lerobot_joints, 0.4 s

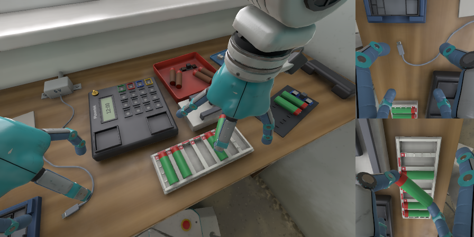R joints 64 37 -86 122 62 -82 -53, 293 -108 79, 1 0 -100, -89 45 -1, 59, tips 0 -36 123, 75 0 122, 0 37 123, -82 0 120. L joints 43 43 -75 136 -129 96 159, 233 165 74, 0 1 -100, 46 89 1, 91, tips 0 52 123, 52 0 123, 0 -52 123, -52 0 123. Torso joints 507. Base. Head -7 53. Camera 150 -9 311, 59 -7 -80, -12 -99 0
{"right_j1.pos": 63.7, "right_j2.pos": 36.8, "right_j3.pos": -86.0, "right_j4.pos": 121.9, "right_j5.pos": 61.9, "right_j6.pos": -81.6, "right_j7.pos": -53.2, "right_grip.pos": 47, "right_thumb_x.pos": 0.0, "right_thumb_y.pos": -36.2, "right_thumb_z.pos": 122.8, "right_index_x.pos": 74.9, "right_index_y.pos": 0.0, "right_index_z.pos": 122.3, "right_middle_x.pos": 0.0, "right_middle_y.pos": 36.5, "right_middle_z.pos": 122.9, "right_ring_x.pos": -81.5, "right_ring_y.pos": 0.0, "right_ring_z.pos": 119.8, "left_j1.pos": 43.0, "left_j2.pos": 43.5, "left_j3.pos": -75.1, "left_j4.pos": 135.8, "left_j5.pos": -129.5, "left_j6.pos": 95.8, "left_j7.pos": 158.7, "left_grip.pos": 72, "left_thumb_x.pos": 0.0, "left_thumb_y.pos": 51.8, "left_thumb_z.pos": 123.4, "left_index_x.pos": 51.9, "left_index_y.pos": 0.0, "left_index_z.pos": 123.3, "left_middle_x.pos": 0.0, "left_middle_y.pos": -52.1, "left_middle_z.pos": 123.0, "left_ring_x.pos": -51.7, "left_ring_y.pos": 0.0, "left_ring_z.pos": 123.2, "t1.pos": 506.6, "forward.pos": 0.0, "left.pos": 0.0, "turn_left.pos": 0.0, "pan.pos": -6.8, "tilt.pos": 53.3}

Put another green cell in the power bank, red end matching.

{"right_j1.pos": 68.2, "right_j2.pos": 26.1, "right_j3.pos": -94.0, "right_j4.pos": 115.2, "right_j5.pos": 61.3, "right_j6.pos": -76.0, "right_j7.pos": -85.5, "right_grip.pos": 35, "right_thumb_x.pos": 0.0, "right_thumb_y.pos": -27.0, "right_thumb_z.pos": 120.9, "right_index_x.pos": 74.7, "right_index_y.pos": 0.0, "right_index_z.pos": 122.4, "right_middle_x.pos": 0.0, "right_middle_y.pos": 23.0, "right_middle_z.pos": 120.1, "right_ring_x.pos": -84.0, "right_ring_y.pos": 0.0, "right_ring_z.pos": 118.5, "left_j1.pos": 43.0, "left_j2.pos": 43.5, "left_j3.pos": -75.1, "left_j4.pos": 135.8, "left_j5.pos": -129.5, "left_j6.pos": 95.8, "left_j7.pos": 158.7, "left_grip.pos": 72, "left_thumb_x.pos": 0.0, "left_thumb_y.pos": 52.6, "left_thumb_z.pos": 123.4, "left_index_x.pos": 52.3, "left_index_y.pos": 0.0, "left_index_z.pos": 123.2, "left_middle_x.pos": 0.0, "left_middle_y.pos": -52.6, "left_middle_z.pos": 122.9, "left_ring_x.pos": -51.7, "left_ring_y.pos": 0.0, "left_ring_z.pos": 123.1, "t1.pos": 506.6, "forward.pos": 0.1, "left.pos": 0.0, "turn_left.pos": 0.0, "pan.pos": -6.8, "tilt.pos": 53.3}
